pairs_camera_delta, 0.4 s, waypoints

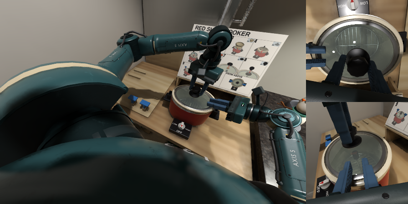R 266 2 464, -69 -27 67, 68 -55 48, 21. L 201 -56 470, 0 66 75, -67 -56 49, 43. Base. Head 50 49. Camera 504, 0 -66 -75

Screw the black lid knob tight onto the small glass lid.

R: position x=-1 y=+4 z=+4 rotation rx=-1.0 ry=+0.3 rz=-0.3 grip=+39 | L: position x=+0 y=-1 z=-1 grip=+12
